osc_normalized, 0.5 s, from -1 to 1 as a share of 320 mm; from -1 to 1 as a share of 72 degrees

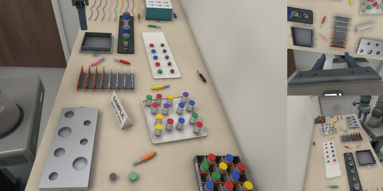R 373 184 249, 0 0 -100, 5 -100 0, 63. Camera 403 -495 587, 20 66 -72, 97 -22 7

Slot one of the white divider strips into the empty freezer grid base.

[0.106, -0.061, -0.181, 0.004, -0.005, 0.498, 0.72]
